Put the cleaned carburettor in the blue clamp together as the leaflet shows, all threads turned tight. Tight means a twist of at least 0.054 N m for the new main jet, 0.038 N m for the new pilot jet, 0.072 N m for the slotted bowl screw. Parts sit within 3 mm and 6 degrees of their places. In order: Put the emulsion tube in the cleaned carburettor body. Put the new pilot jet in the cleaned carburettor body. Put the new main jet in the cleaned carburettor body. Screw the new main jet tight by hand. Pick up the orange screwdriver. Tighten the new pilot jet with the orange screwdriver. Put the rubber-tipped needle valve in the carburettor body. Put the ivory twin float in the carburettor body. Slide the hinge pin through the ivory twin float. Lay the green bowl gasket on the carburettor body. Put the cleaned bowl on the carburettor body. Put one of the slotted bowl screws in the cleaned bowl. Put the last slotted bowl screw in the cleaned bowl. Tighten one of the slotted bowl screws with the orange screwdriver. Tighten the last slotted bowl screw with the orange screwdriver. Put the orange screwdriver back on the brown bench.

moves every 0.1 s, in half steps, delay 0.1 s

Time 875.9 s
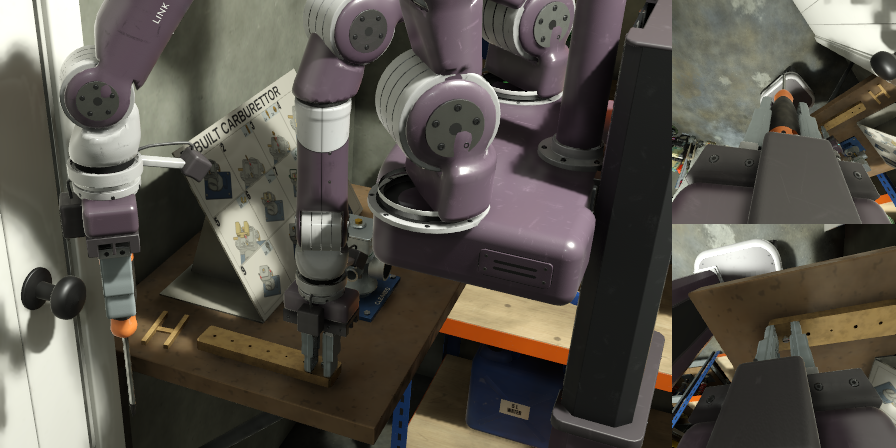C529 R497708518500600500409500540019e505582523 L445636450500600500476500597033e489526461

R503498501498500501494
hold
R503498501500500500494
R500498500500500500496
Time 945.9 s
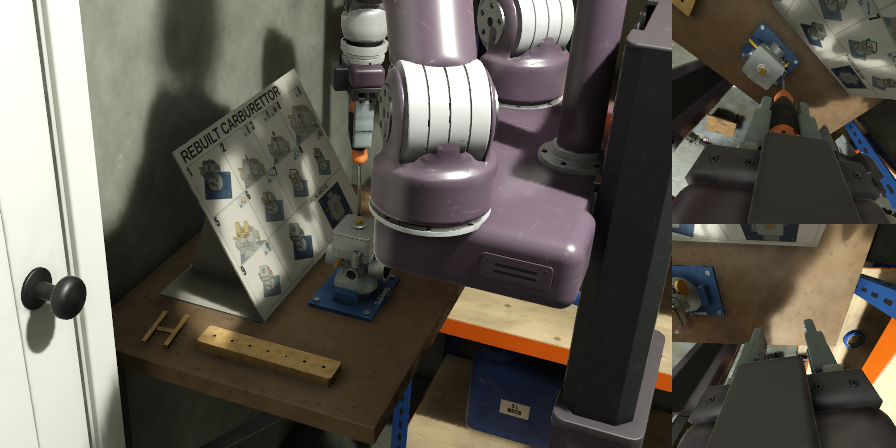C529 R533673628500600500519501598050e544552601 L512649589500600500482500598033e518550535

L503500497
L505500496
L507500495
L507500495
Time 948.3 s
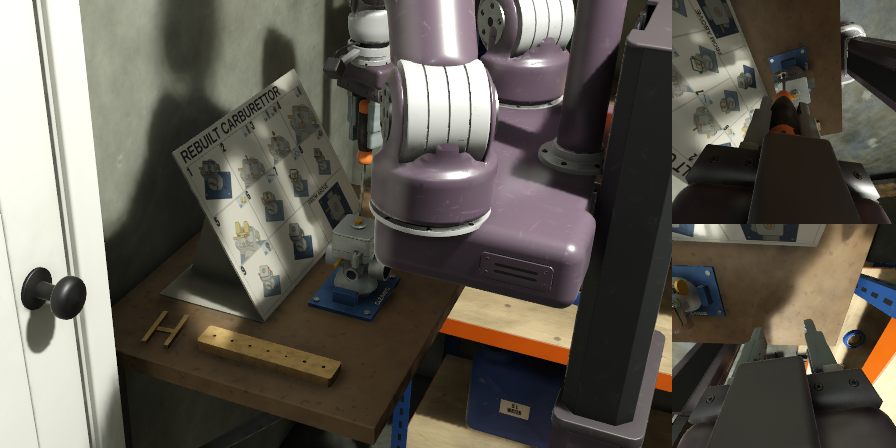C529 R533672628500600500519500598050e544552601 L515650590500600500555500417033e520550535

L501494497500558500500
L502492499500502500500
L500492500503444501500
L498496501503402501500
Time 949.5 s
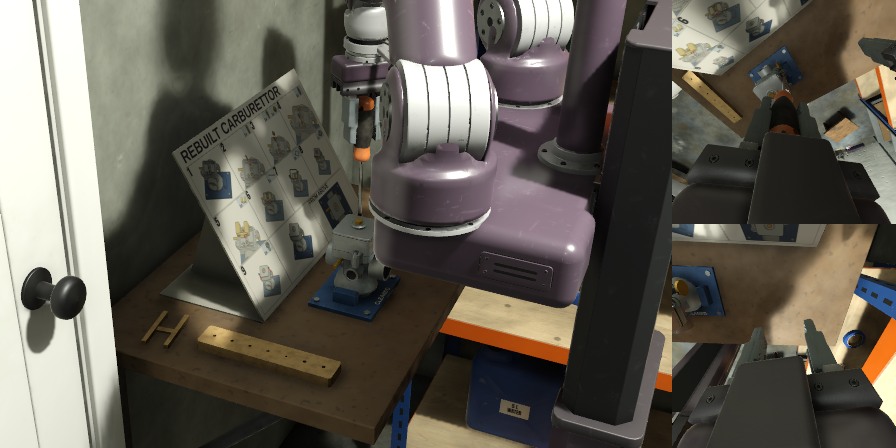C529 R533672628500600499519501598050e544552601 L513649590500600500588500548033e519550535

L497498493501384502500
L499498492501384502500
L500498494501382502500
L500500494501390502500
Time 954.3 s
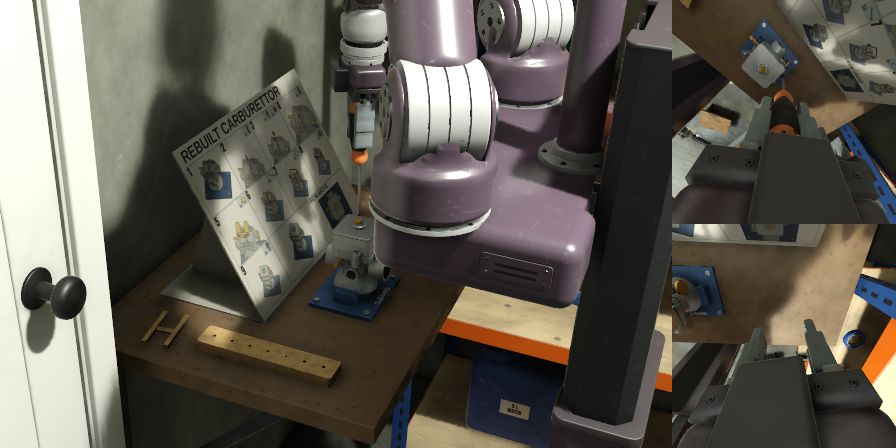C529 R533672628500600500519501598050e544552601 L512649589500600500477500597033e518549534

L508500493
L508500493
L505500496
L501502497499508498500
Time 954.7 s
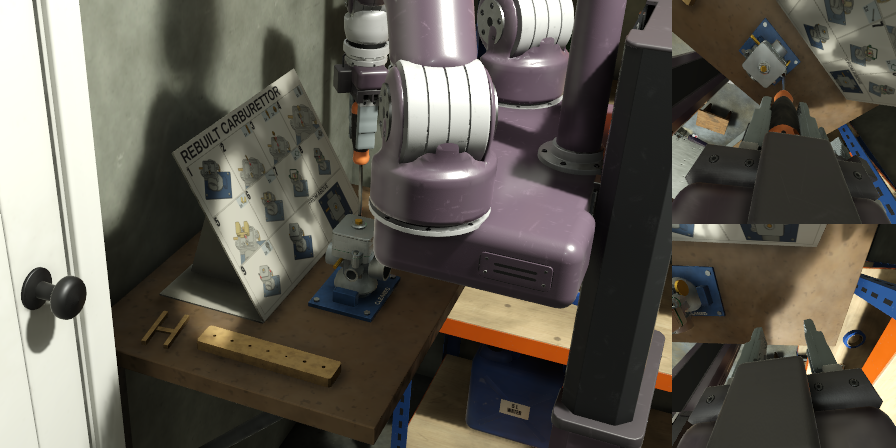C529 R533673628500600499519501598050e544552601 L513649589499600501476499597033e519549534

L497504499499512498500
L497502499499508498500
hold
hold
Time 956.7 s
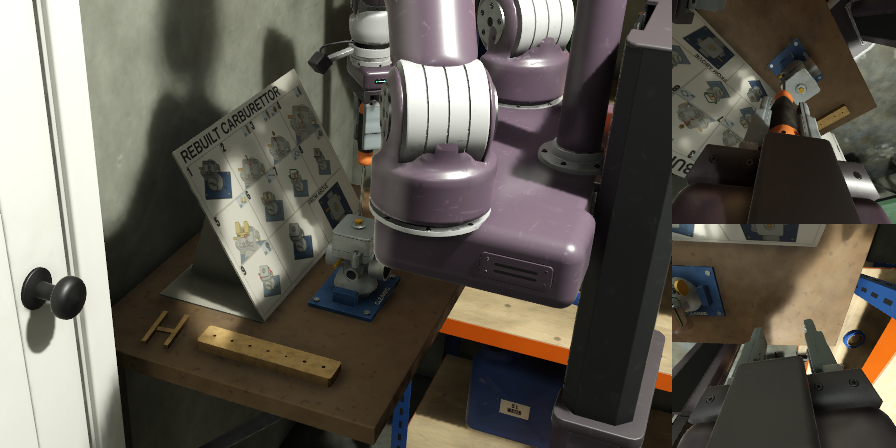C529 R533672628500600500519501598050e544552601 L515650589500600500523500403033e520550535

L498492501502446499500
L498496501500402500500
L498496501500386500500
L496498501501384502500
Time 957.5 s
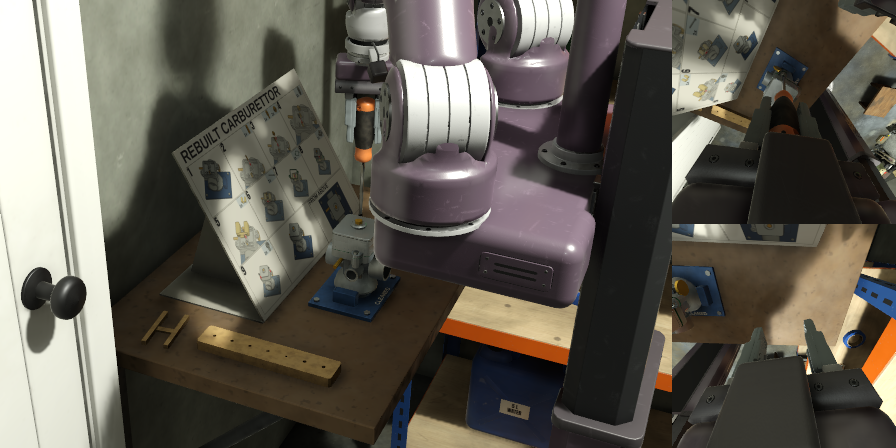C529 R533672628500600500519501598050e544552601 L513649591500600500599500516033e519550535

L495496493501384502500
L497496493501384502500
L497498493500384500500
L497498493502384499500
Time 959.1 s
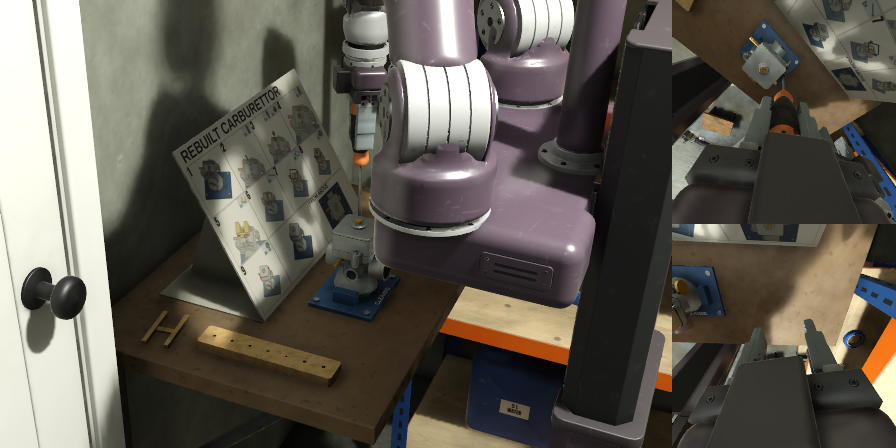C529 R533672628500600500519501598050e544552601 L512650589500600500482500598033e518550535

hold
L500500500502550499500
L501500502501600497500
L501500504499614498500
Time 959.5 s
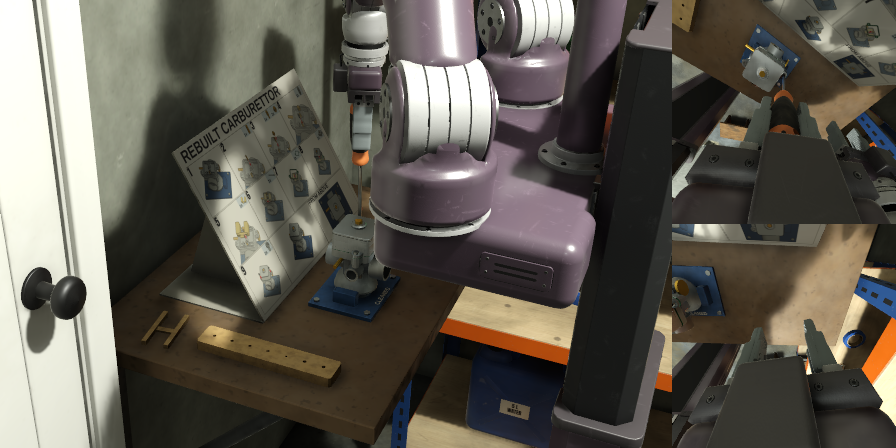C529 R533672628500600500519500598050e544552601 L512650589500600500520500598033e518550535

L503500503500616500500
L505500502502616499500
L504500500502616499500
L504500500501618497500
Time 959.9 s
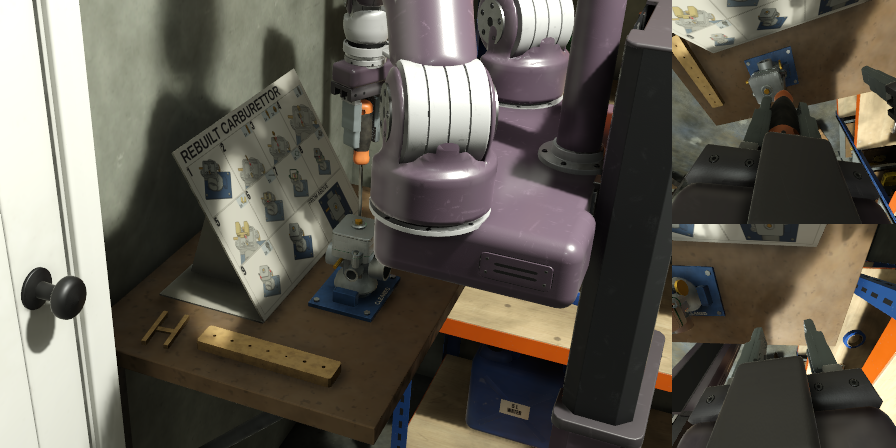C529 R533672628500600500519501598050e544552601 L513650590500600500583500555033e519550535

L506500500499616498500
L506500500500616500500
L507500497500616500500
L507500495502618499500
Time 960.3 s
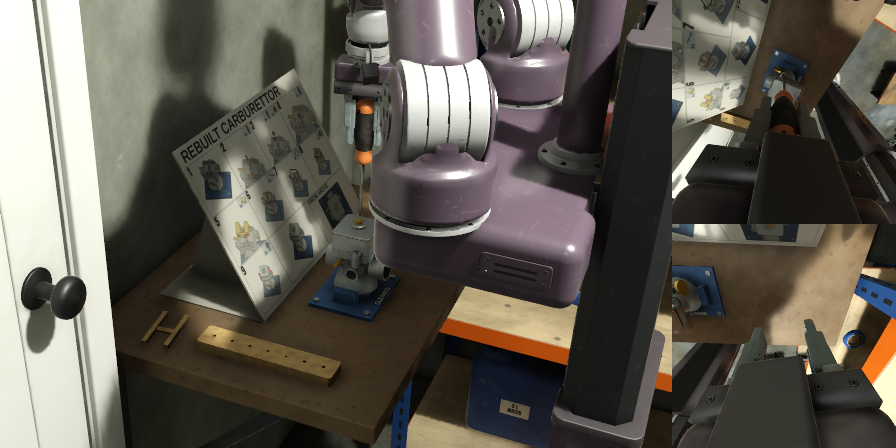C529 R533672628500600500519501598050e544552601 L514650590500600500595500469033e519551535

L504500494501616497500
L504500494499616498500
L504498494500608500500
L502494495502560499500
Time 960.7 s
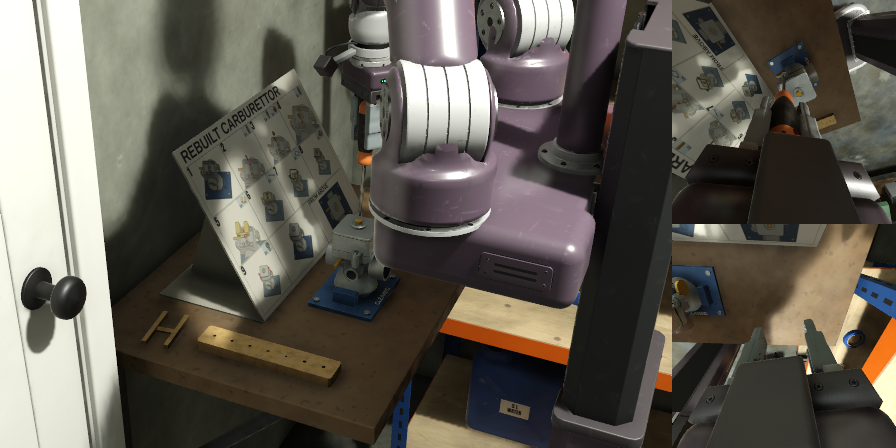C529 R533672628500600500519500598050e544552601 L515650590500600500536500407033e520550535

L501492497502502499500
L500492500500444500500
L499494503500402500500
L497496503501388502500
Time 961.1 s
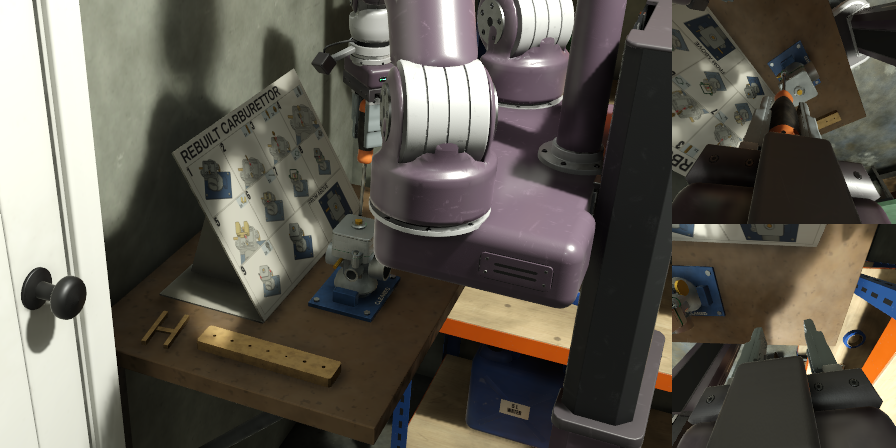C529 R533672628500600500519501598050e544552601 L515649590500600500548500413033e520549535

L496498501501384502500
L496498500500384500500
L495498498500384500500
L497498497501384502500
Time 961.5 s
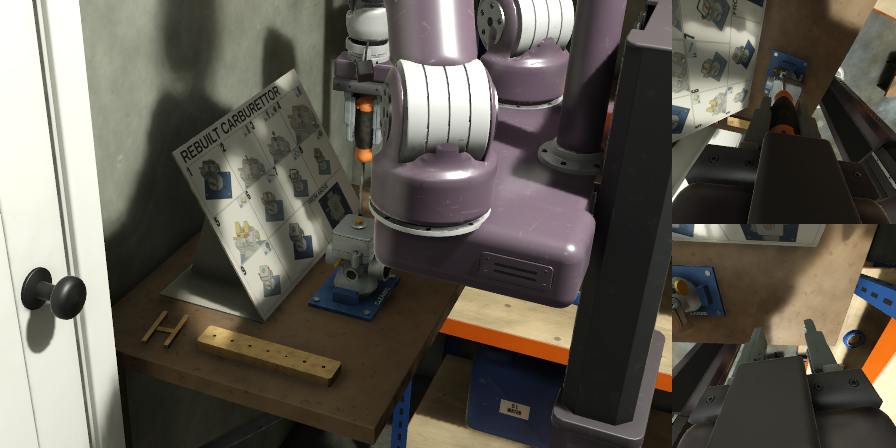C529 R533672628500600499519501598050e544552601 L514649591500600500599500483033e519550535

L497498497501386502500
L496498495503384501500
L495498493503384501500
L497498493500382500500
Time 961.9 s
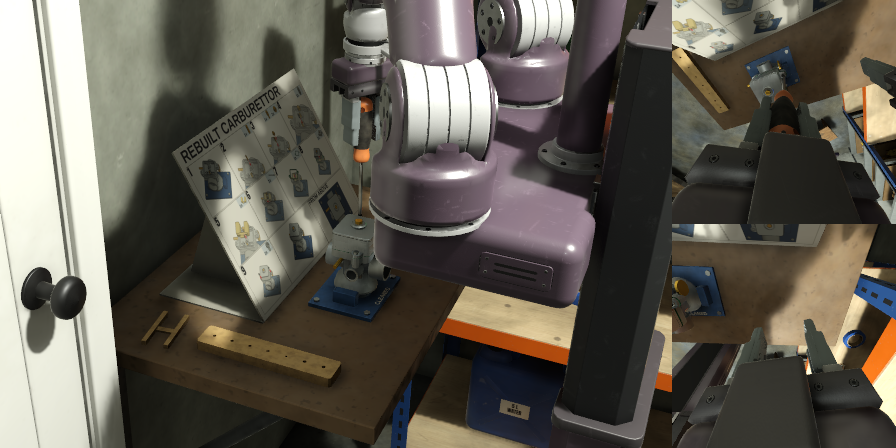C529 R533672628500600499519501598050e544552601 L513649590500600500575500566033e519550535

L499498492500382500500
L499498492501384502500
L499500492501392502500
L500500496500434500500
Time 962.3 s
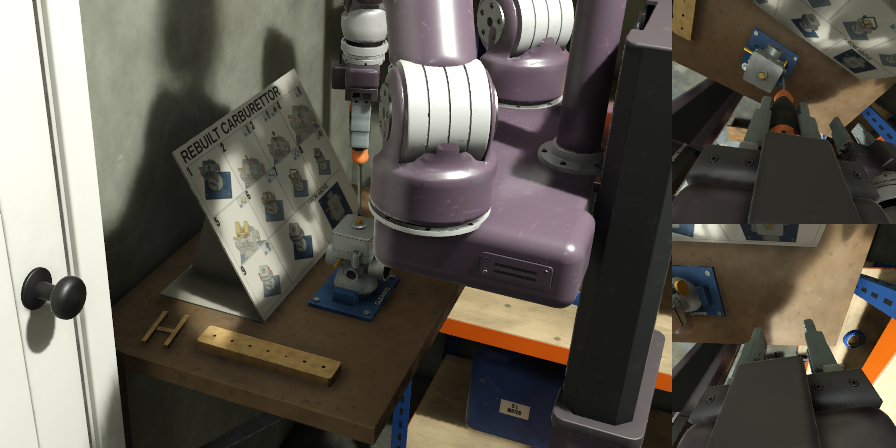C529 R533672628500600499519501598050e544552601 L512649589500600500496500600033e518550535

L501500497500476500500
L505500496
L508500493
L508500493
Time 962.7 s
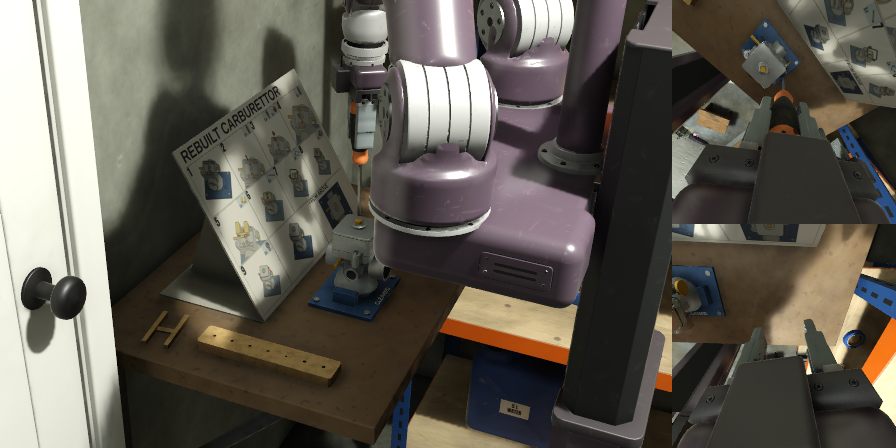C529 R533672628500600500519501598050e544552601 L512650589499600500476500597033e518550535

L506502493499502498500
L501502497499508498500
L497504499499512496500
L497504499499508498500
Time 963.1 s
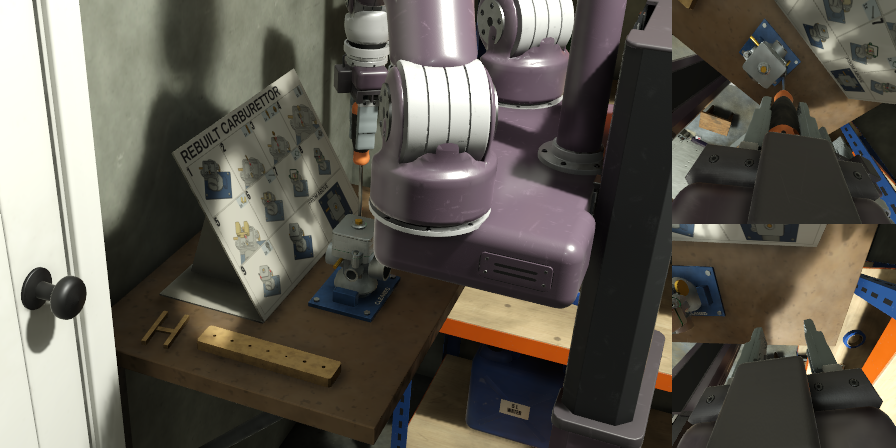C529 R533672628500600500519500598050e544552601 L512650589499600500480499598033e519549534

hold
hold
L500500500500550500500
L501500502499600498500
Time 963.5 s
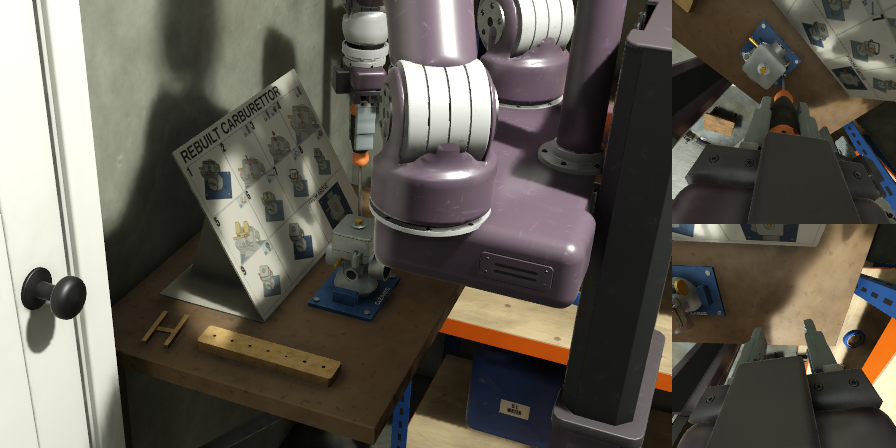C529 R533672628500600500519501598050e544552601 L512650589500600500488500599033e518550535

L501500504499616498500
L503500503501616497500
L504500500502616499500
L504500500502618499500
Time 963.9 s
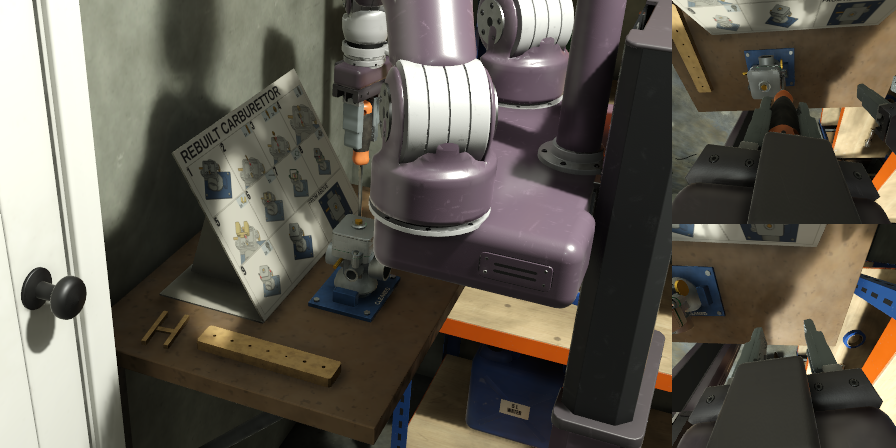C529 R533672628500600500519501598050e544552601 L513650590500600500569500573033e518551535

L507500501500618500500
L506500500500616500500
L506500498499616498500
L506500498501616497500
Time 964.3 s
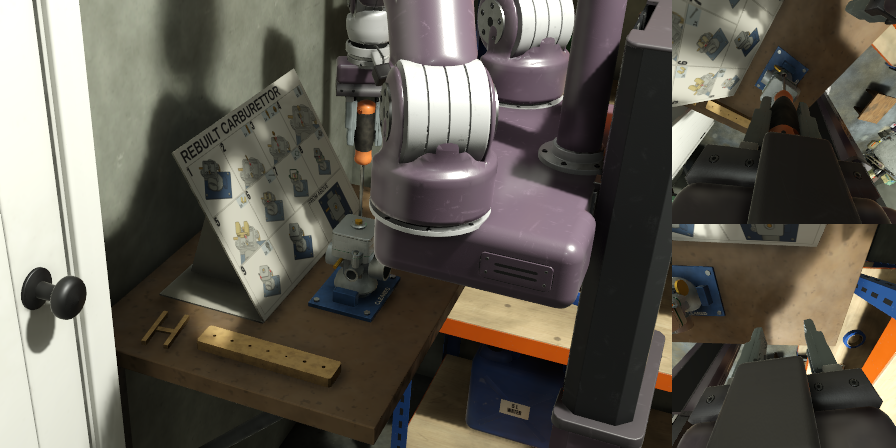C529 R533672628500600500519501598050e544552601 L514650590500600500600500491033e519551535

L505500496501616497500
L507500495502616499500
L506500493500616500500
L504498494499606498500
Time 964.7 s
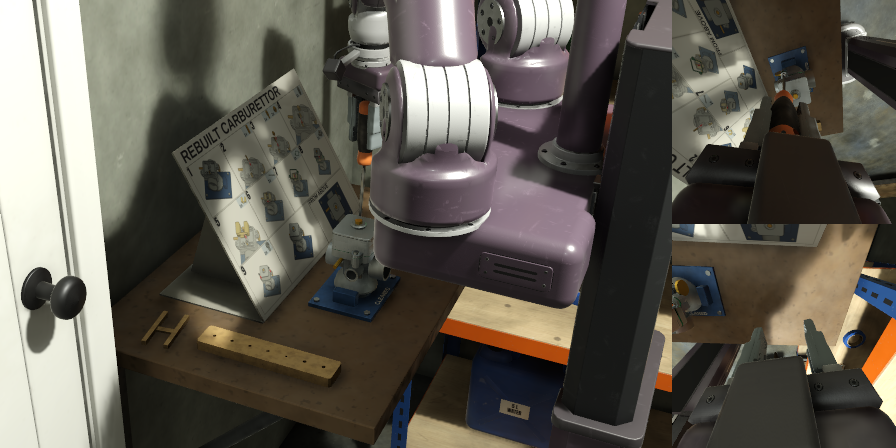C529 R533672628500600500519500598050e544552601 L515650590499600500545500411033e520550535

L503494497501560497500
L501492497502502499500
L500492500502444499500
L498494501500402500500
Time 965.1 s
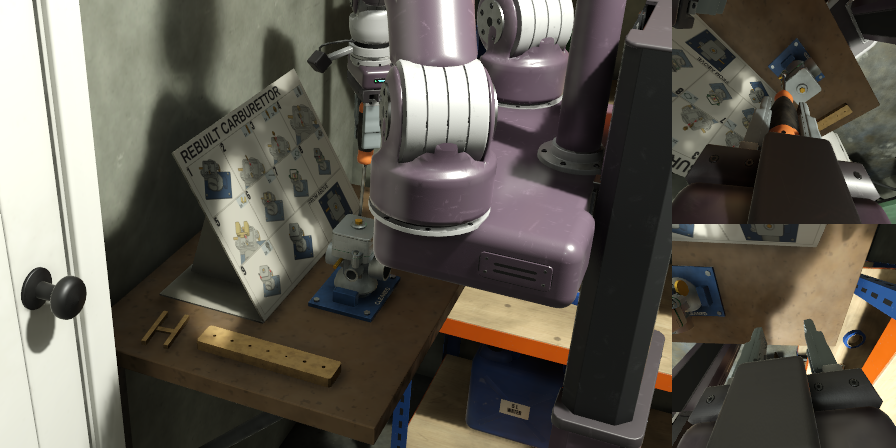C529 R533672628500600499519501598050e544552601 L515649590500600500539500408033e520549535

L498496501500386500500
L498498501501384502500
L496498501501384502500
L496498500500384500500
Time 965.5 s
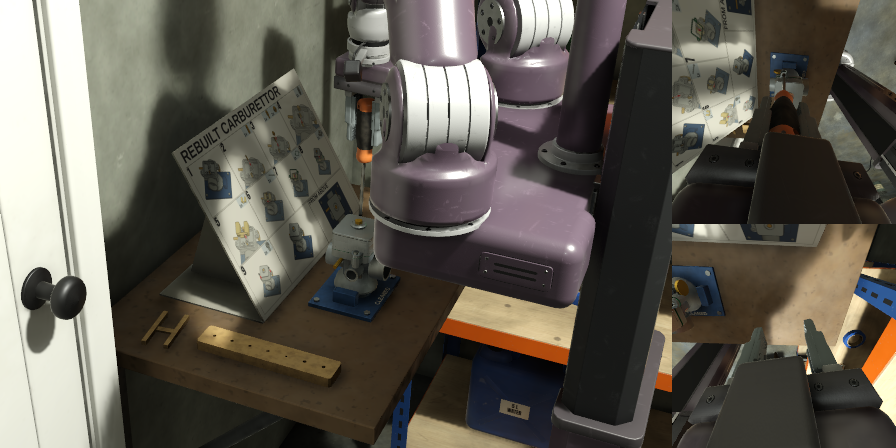C529 R533672628500600500519501598050e544552601 L514649590500600500596500471033e519550535

L495498498500382500500
L496498495501384502500
L496498495501384502500
L496498495501384502500
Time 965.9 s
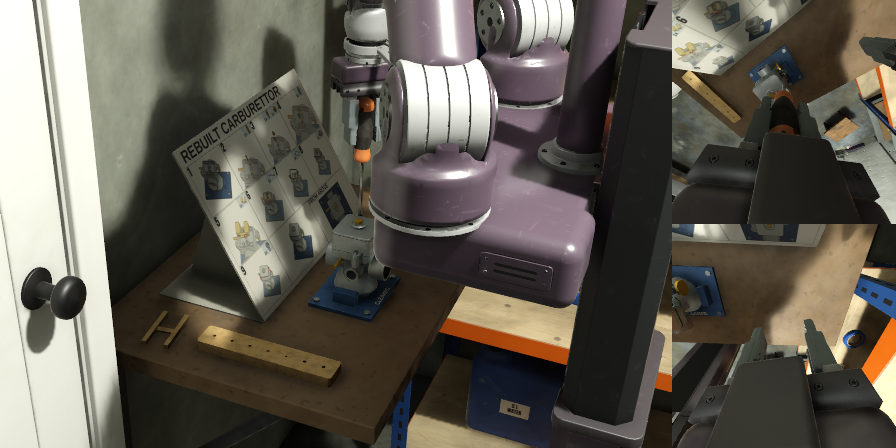C529 R533672628500600500519501598050e544552601 L513649590500600500582500558033e519550535

L497498493501384502500
L499498492502384499500
L499498492502384499500
L499500492501390502500
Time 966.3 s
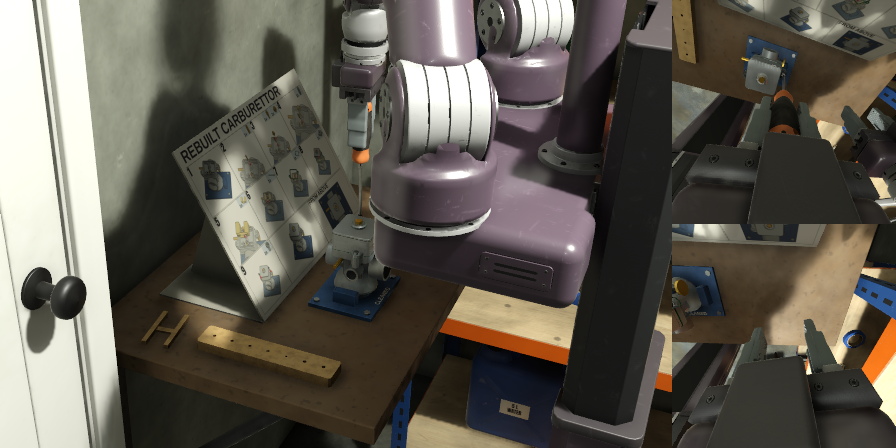C529 R533672628500600499519501598050e544552601 L512649589500600500506500600033e518550534

L500500494501434502500
L503500497500478500500
L505500496500496500500
L509500494
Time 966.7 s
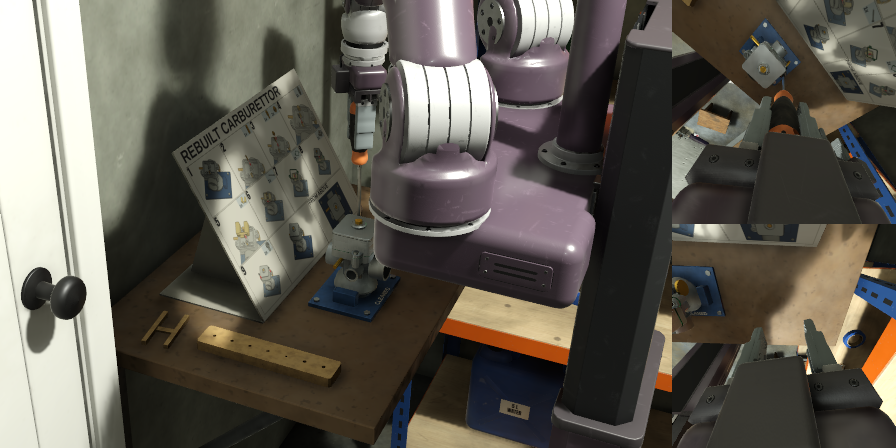C529 R533672628500600500519501598050e544552601 L512650589500600500476500597033e518550534

hold
L504502494499502498500
L501502497499508498500
L497504499499512498500
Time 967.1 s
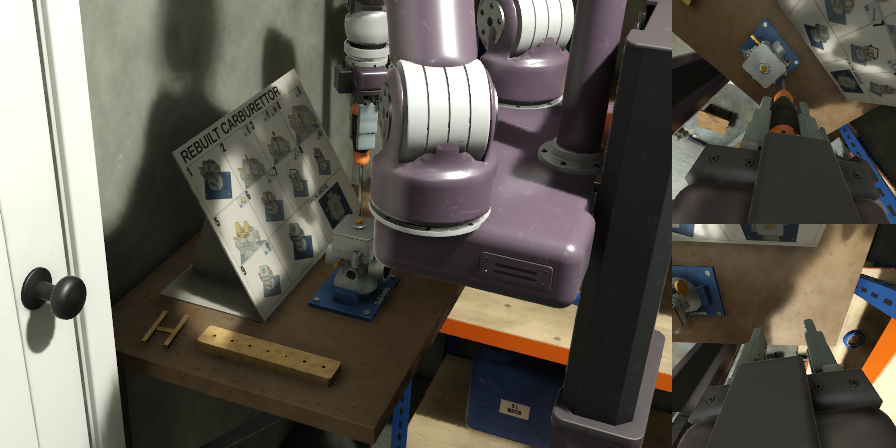C529 R533672628500600500519501598050e544552601 L513650589499600500479499598033e519549534

L497504499499508498500
hold
hold
L500500500502550499500
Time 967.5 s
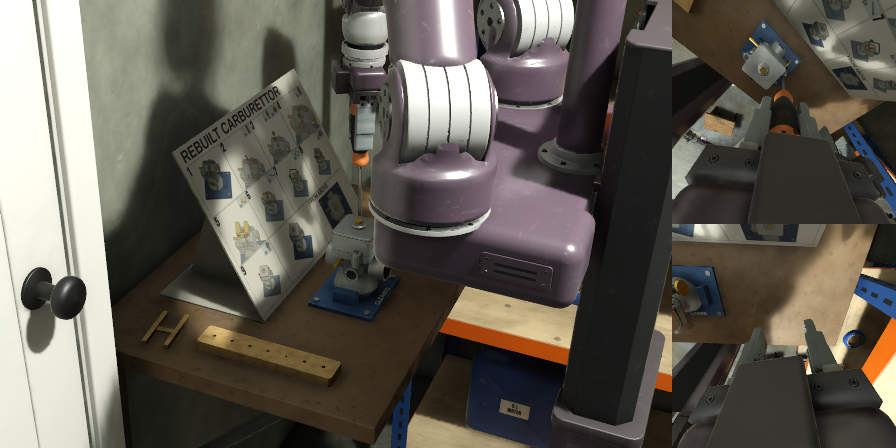C529 R533672628500600500519501598050e544552601 L512650589500600500482500598033e518550535

L501500502500600500500
L501500504500616500500
L503500503499616498500
L503500503501616497500
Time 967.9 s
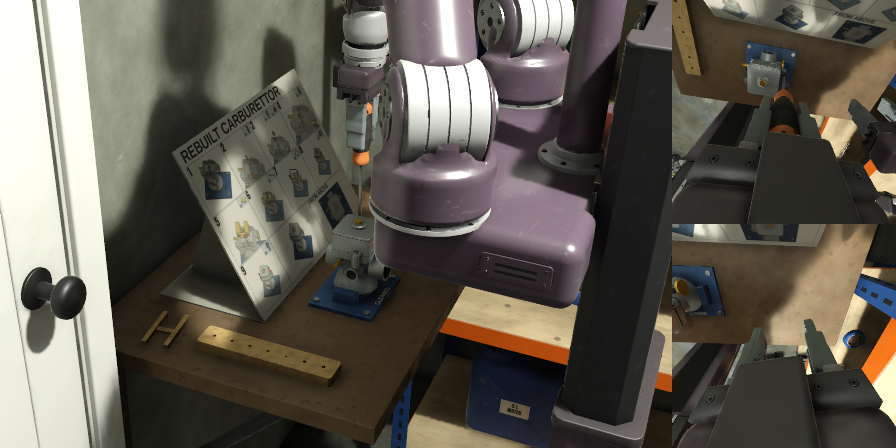C529 R533672628500600500519501598050e544552601 L512650590500600500551501586033e519550535

L504500500501616497500
L506500500502616499500
L508500499502616499500
L506500500500616500500
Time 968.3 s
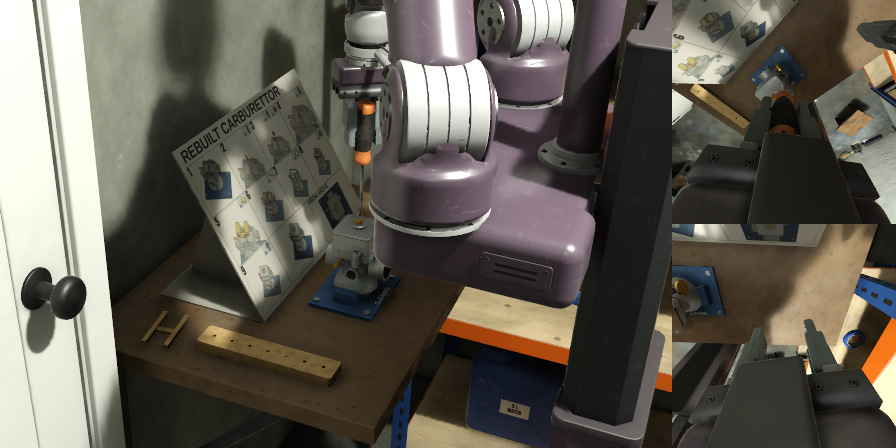C529 R533672628500600500519500598050e544552601 L514650590500600500600500502033e519551535

L506500498499616498500
L505500496501618497500
L506500493501618497500
L506500493502616499500
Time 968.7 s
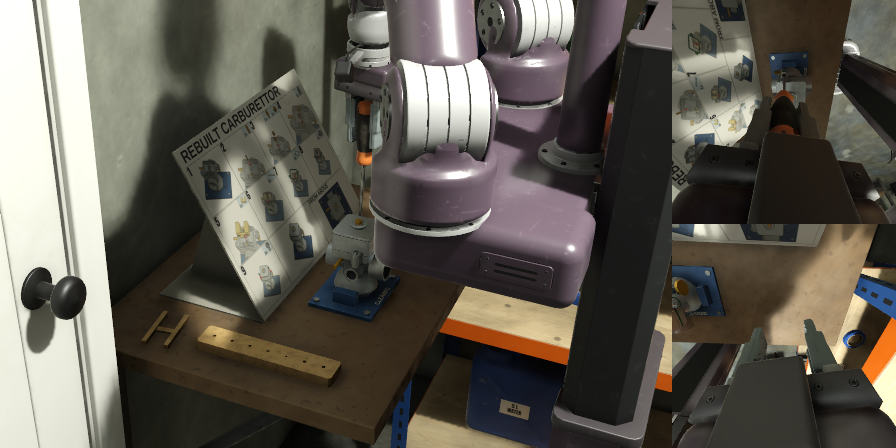C529 R533672628500600500519501598050e544552601 L514650590500600500572500431033e520551535

L504498494502606499500
L503494497499560498500
L502492499500502500500
L500492500502444499500
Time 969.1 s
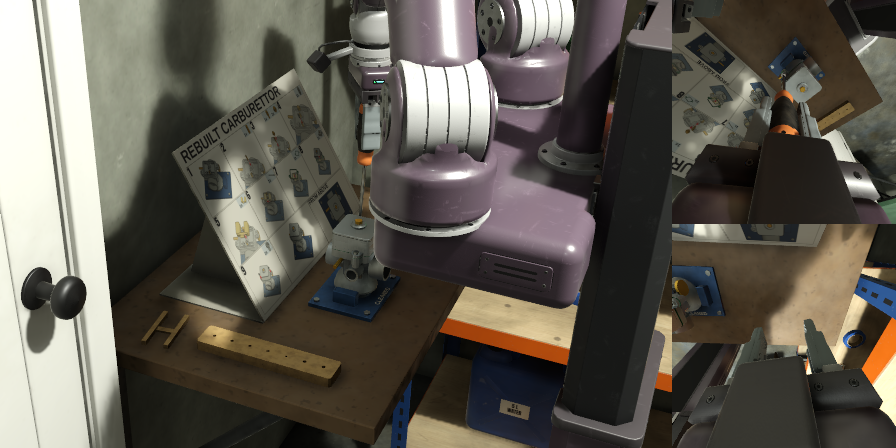C529 R533673628500600499519501598050e544552601 L515650589500600500522500402033e520550535

L498496501502402499500
L498498501500388500500
L498498501501384502500
L496498500501384502500
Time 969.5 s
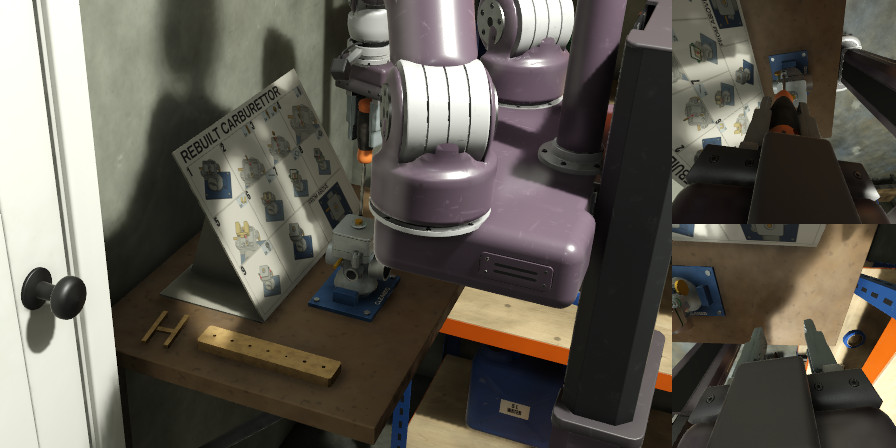C529 R533672628500600500519500598050e544552601 L514649590500600500581500442033e520550535

L496498500500384500500
L495498498500384500500
L496498495501382502500
L496496495501384502500
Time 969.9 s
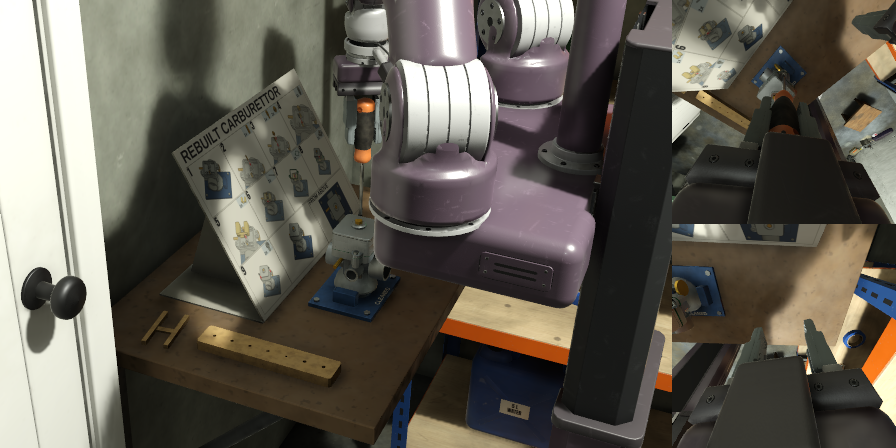C529 R533673628500600499519501598050e544552601 L513650590500600500593500538033e519550535

L498496494501384502500
L497498493503382501500
L499498492503384501500
L499498492500386500500
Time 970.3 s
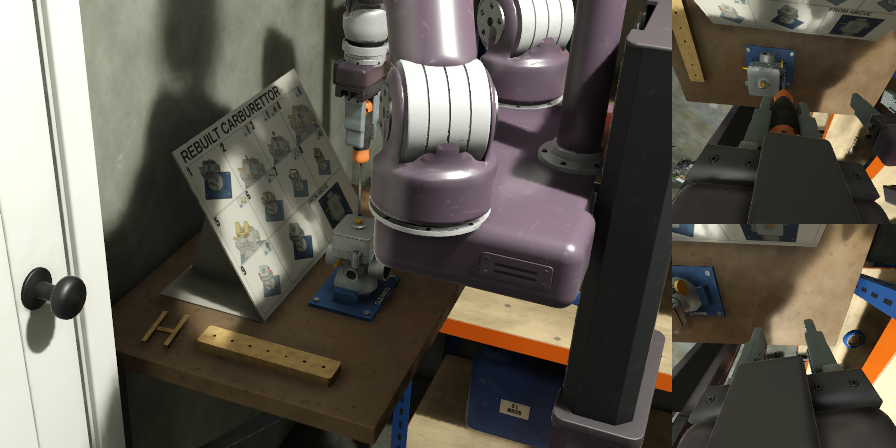C529 R533672628500600499519501598050e544552601 L512649590500600500528500596033e519550535

L499500492500394500500
L500502494500434500500
L501502497500476500500
L505500496
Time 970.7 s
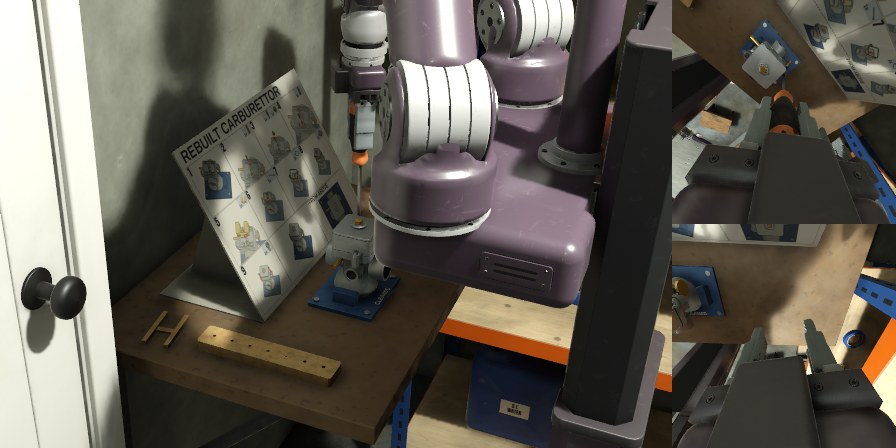C529 R533672628500600500519501598050e544552601 L512650589500600500476500597033e518550535

L509500494
hold
L505502496
L501502497501508497500
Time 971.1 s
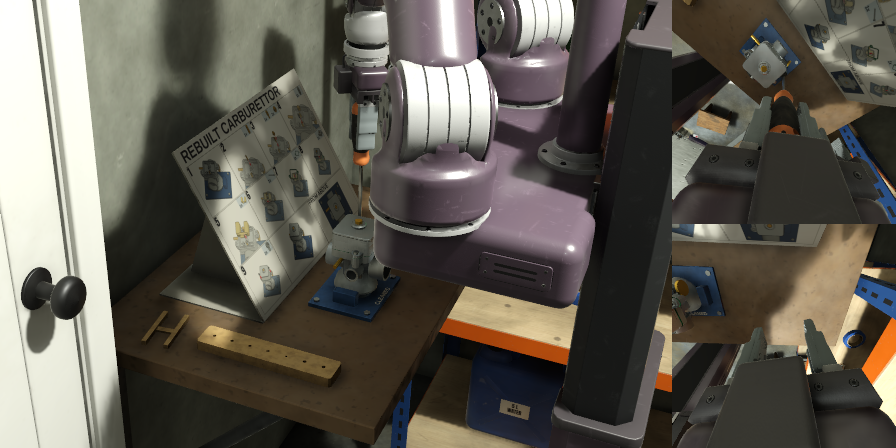C529 R533672628500600500519501598050e544552601 L513650589499600500476500597033e519549534

L497504499501514497500
hold
hold
hold
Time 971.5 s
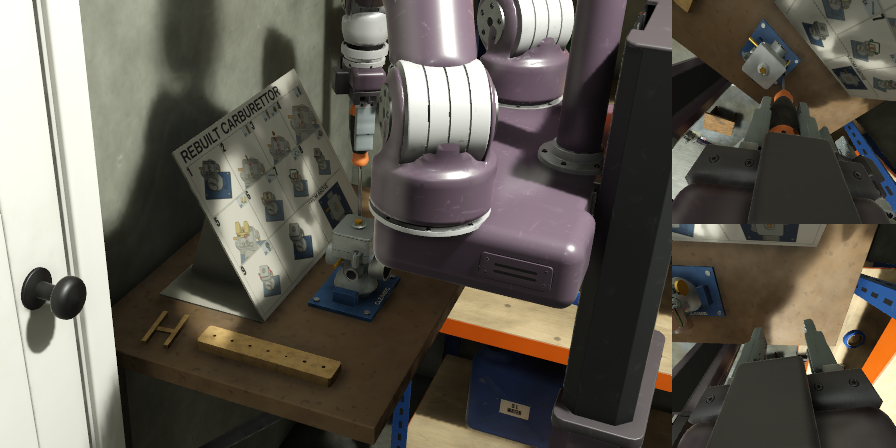C529 R533672628500600500519501598050e544552601 L512650589500600500482500598033e518550535

L500500500500550500500
L501500502500600500500
L503500503500616500500
L503500503500618500500
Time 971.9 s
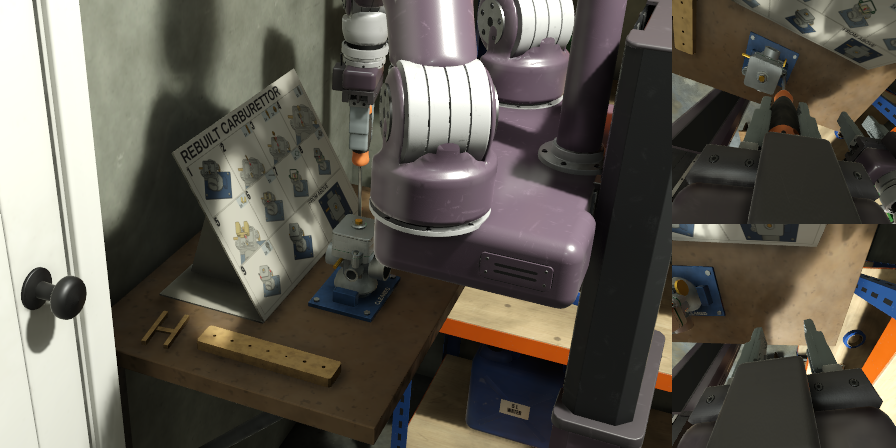C529 R533672628500600500519501598050e544552601 L512650590500600500541500591033e519550535

L503500503499618498500
L504500500501616497500
L504500500502616499500
L506500500502616499500
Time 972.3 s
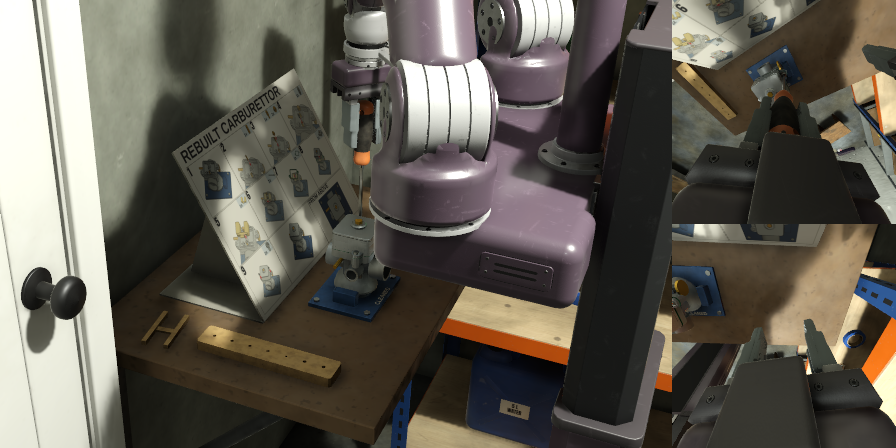C529 R533672628500600500519500598050e544552601 L513650590500600500594500535033e519551535

L506500500500618500500
L506500498499616498500
L505500496501614497500
L507500495501616497500
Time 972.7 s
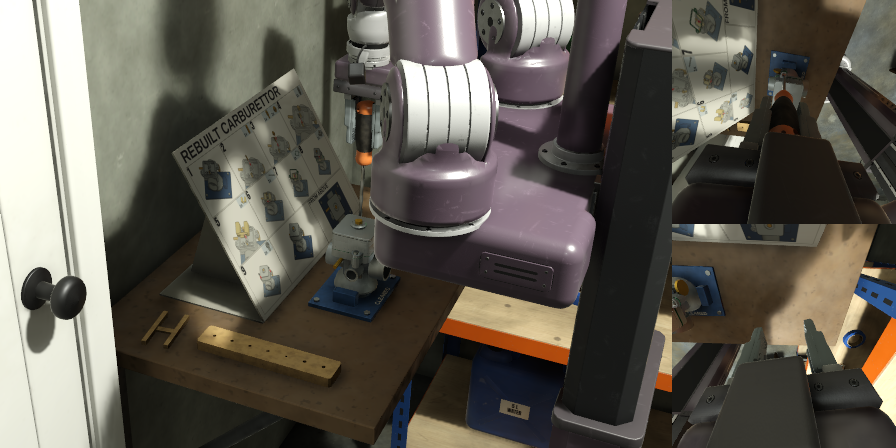C529 R533672628500600499519501598050e544552601 L514650590500600499580500440033e519551535

L507500495502618499500
L504498494501608497500
L503494497501560497500
L504492499502502499500
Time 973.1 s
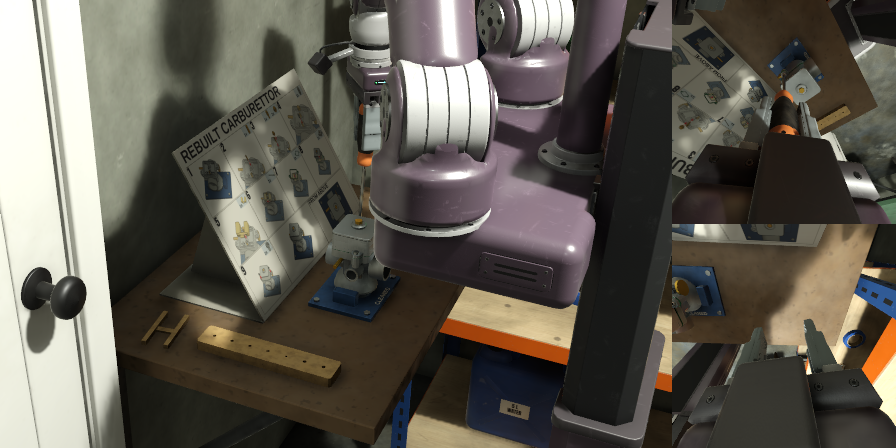C529 R533672628500600500519501598050e544552601 L515650589500600500522500403033e520550535

L502492499502444499500
L498494501500402500500
L496496501500386500500
L496498501501384502500
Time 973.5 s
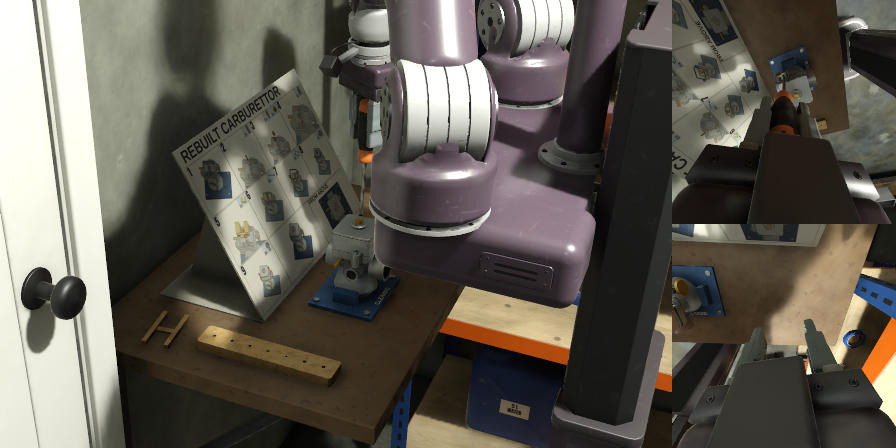C529 R533672628500600500519501598050e544552601 L515649590500600500566500425033e520550535

L496498500501382502500
L497498497500384500500
L497498497500384500500
L497498497501384502500
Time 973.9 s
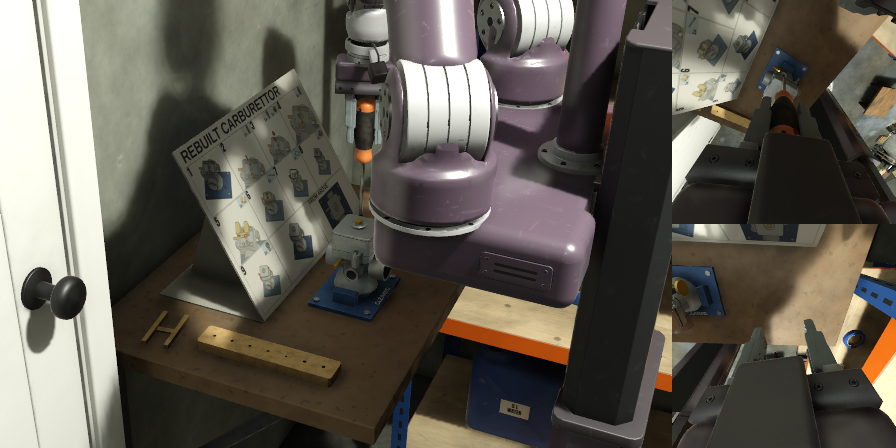C529 R533672628500600499519501598050e544552601 L514649590500600500600500506033e519550535

L496498495501386502500
L495498493501386502500
L497498493501384502500
L499498492502384499500
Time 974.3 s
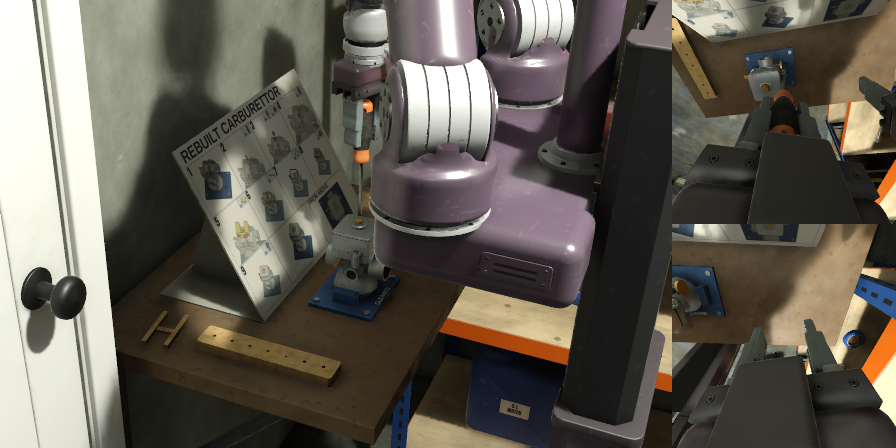C529 R533672628500600499519501598050e544552601 L512650590500600500549501587033e519550535

L499498492502384499500
L499500492501390502500
L500500496501432502500
L501500497500478500500
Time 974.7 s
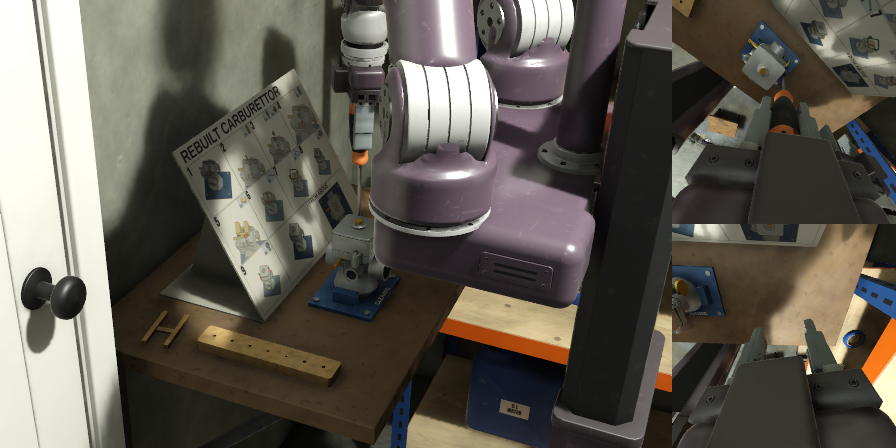C529 R533672628500600500519501598050e544552601 L512650589500600500480500598033e518550534

L505500496
L508500493
L508500493
hold
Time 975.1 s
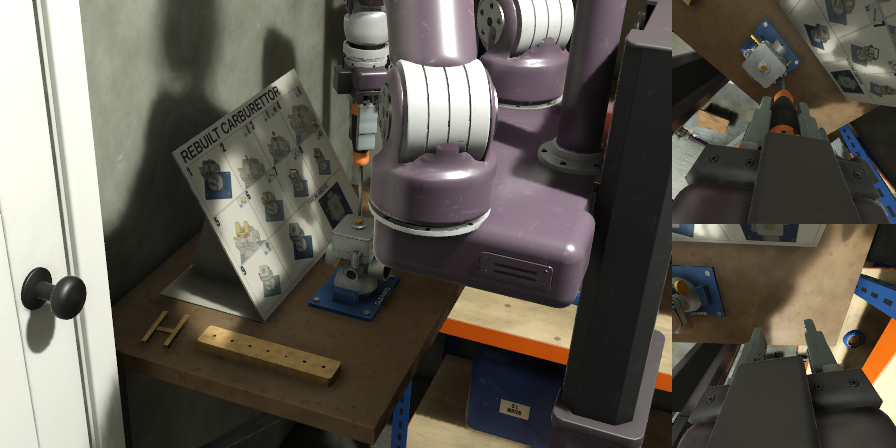C529 R533673628500600499519501598050e544552601 L513650589499600501476499597033e519549534

L501502497499506498500
L497504499499512498500
L497504499499510498500
hold
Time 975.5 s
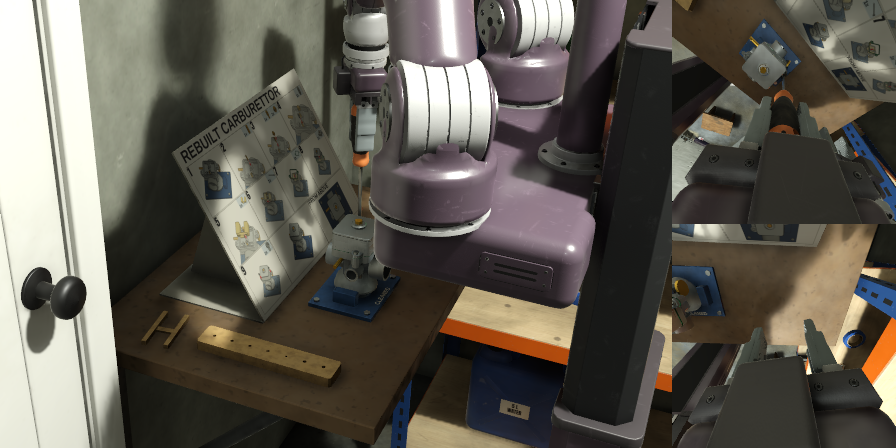C529 R533672628500600500519500598050e544552601 L512650589500600500482500598033e519550534

hold
L500500500500544500500
L501500502500588500500
L501500502500602500500
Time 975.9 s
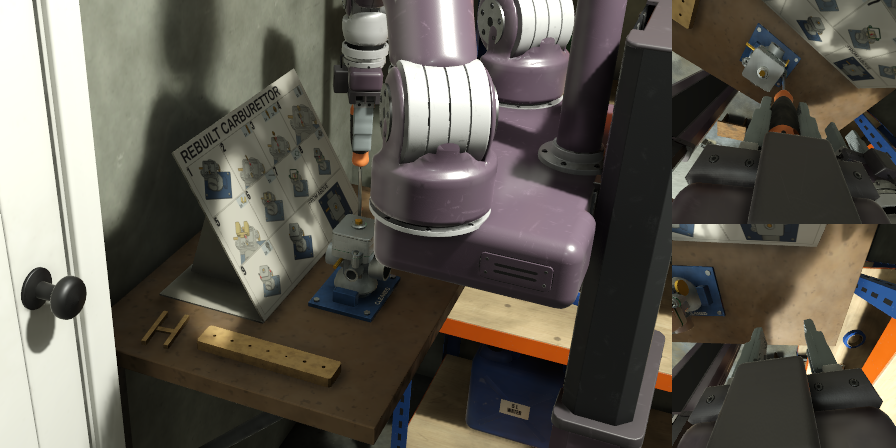C529 R533672628500600500519500598050e544552601 L512650589500600500505500600033e518550535

L503500501501602497500
L503500501501602497500
L505500502500602500500
L507500501500602500500
